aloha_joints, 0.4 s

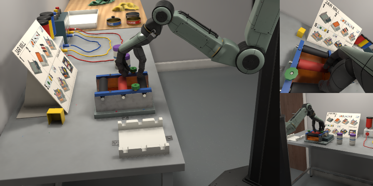R joints 52 7 119 -8 -89 11, 385 -409 121, 0 0 -100, 41 -91 0, 39, tips 20 27 149, 27 86 150, 5 86 149, -16 87 145. Torso joints 667. Base. Camera 1210 491 646, -62 -65 -45, -70 71 -5
[0.911, 0.120, 2.070, -0.142, -1.556, 0.192, 0.34, 0.020, 0.027, 0.149, 0.027, 0.086, 0.150, 0.005, 0.086, 0.149, -0.016, 0.087, 0.145, 0.667, 0.000, 0.000, 0.000]

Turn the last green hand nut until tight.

[1.025, 0.096, 2.103, -0.073, -1.559, 0.100, 0.35, 0.020, 0.027, 0.149, 0.027, 0.086, 0.150, 0.005, 0.085, 0.149, -0.017, 0.085, 0.145, 0.667, 0.000, 0.000, 0.000]
